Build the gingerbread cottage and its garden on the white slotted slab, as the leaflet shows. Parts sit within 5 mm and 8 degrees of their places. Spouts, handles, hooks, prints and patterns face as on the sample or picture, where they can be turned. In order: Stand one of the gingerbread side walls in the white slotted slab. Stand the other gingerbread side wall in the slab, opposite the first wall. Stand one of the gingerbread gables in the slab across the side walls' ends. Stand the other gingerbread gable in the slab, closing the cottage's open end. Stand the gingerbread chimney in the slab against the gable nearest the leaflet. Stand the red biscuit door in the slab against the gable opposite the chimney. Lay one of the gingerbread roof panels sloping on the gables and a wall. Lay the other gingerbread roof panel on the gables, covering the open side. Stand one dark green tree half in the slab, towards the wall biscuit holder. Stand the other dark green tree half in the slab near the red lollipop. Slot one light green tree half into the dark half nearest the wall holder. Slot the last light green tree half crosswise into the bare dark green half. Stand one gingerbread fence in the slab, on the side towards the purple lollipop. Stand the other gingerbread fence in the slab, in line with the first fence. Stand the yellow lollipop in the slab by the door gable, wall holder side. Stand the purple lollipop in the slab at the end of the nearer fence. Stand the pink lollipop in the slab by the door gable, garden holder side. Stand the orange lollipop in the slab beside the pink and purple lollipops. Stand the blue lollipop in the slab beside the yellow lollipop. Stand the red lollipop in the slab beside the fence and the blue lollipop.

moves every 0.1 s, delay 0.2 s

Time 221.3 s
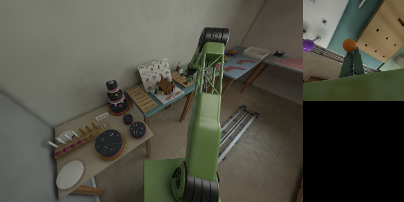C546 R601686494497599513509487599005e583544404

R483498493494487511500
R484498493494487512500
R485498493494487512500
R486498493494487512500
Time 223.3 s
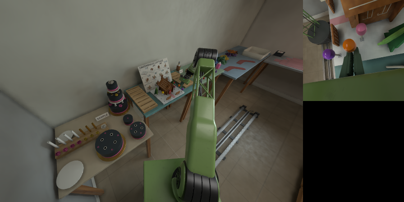C546 R577689482445574461441500581004e588573418

R501501501
hold
hold
hold
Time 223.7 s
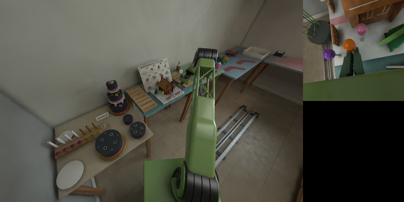C546 R578689482445574461441500581004e589573418

R500501500
R500503500
R500506500
R500508500
R500508500
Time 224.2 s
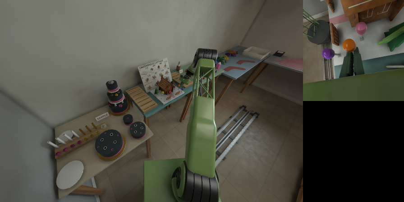C546 R578690482445574461441500581004e589574419

R500507500501500498500
R500504500503500496500
R500502500504500494500
R500501500503500496500
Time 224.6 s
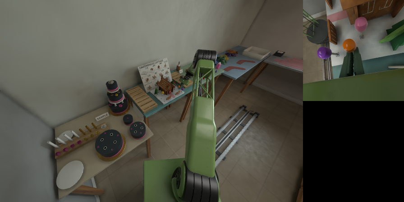C546 R578694482447575461441500581005e588574419

hold
hold
R500500500500500499510
hold
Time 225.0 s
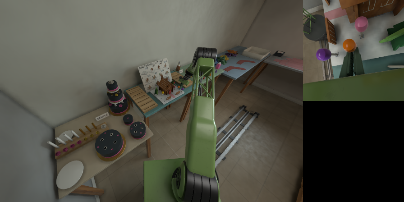C546 R578694482450579464441500581004e587572418

hold
hold
hold
hold
